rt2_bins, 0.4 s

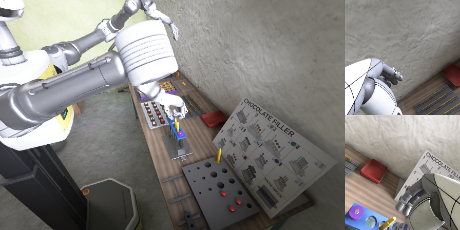R 582 -87 203, 7 0 -100, 99 -14 7, 21, tips 15 32 134, 25 70 135, 7 69 135, -11 43 71. L 656 251 472, 0 0 -100, -100 0 0, 104, tips 9 10 133, 25 -112 135, 6 -113 135, -11 -113 131. Base. Camera 371 -698 697, 24 76 -60, 94 -33 -4

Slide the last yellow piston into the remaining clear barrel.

0 162 83 142 128 132 107 202 128 128 128 128 128 128 128 128 128 128 128 128 128 128 128 128 128 128 0 128 128 128 128 128 128 128 128 128 128 128 128 128 128 128
